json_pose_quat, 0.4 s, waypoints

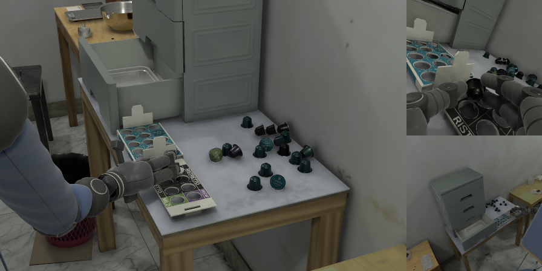R 596 -289 45, 77 60 -21, 63 -72 30, 20, tips 0 -22 176, 15 18 177, -15 22 179. Base. Camera 224 -1342 695, 37 81 -46, 91 -42 0
{"arm": {"position": [0.596, -0.289, 0.045], "rotation": [0.110, -0.689, -0.361, -0.619], "gripper": 0.020, "thumb": [0.000, -0.022, 0.176], "index": [0.015, 0.018, 0.177], "middle": [-0.015, 0.022, 0.179]}, "base": [0.000, 0.000, 0.000]}

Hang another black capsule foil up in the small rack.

{"arm": {"position": [0.594, -0.290, 0.048], "gripper": 0.039, "thumb": [0.000, -0.034, 0.176], "index": [0.015, 0.032, 0.178], "middle": [-0.015, 0.035, 0.178]}}
